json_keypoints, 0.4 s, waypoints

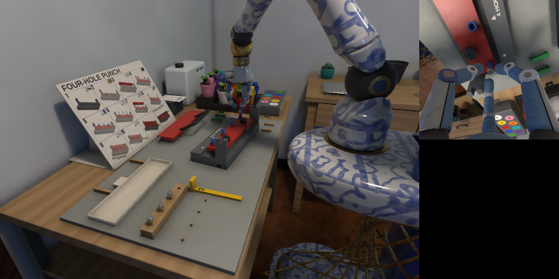R 432 -173 122, -1 2 -100, 54 -84 -2, 23, tips 0 -19 147, 17 10 146, -17 9 147. Base. Camera 209 743 453, 32 -83 -45, -94 -34 -3
{"arm": {"points": [433.0, -175.0, 242.1, 420.4, -154.5, 122.6, 443.3, -190.5, 121.7], "thumb": [0.0, -19.5, 146.8], "index": [16.7, 9.9, 146.5], "middle": [-16.6, 9.5, 146.9]}, "base": [0.0, 0.0, 0.000]}

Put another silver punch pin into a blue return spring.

{"arm": {"points": [450.3, -18.0, 269.8, 439.8, 3.1, 150.2, 457.8, -35.8, 149.4], "thumb": [0.0, -19.6, 146.8], "index": [16.6, 10.1, 147.0], "middle": [-16.7, 9.6, 146.8]}, "base": [-0.1, 0.2, 0.000]}
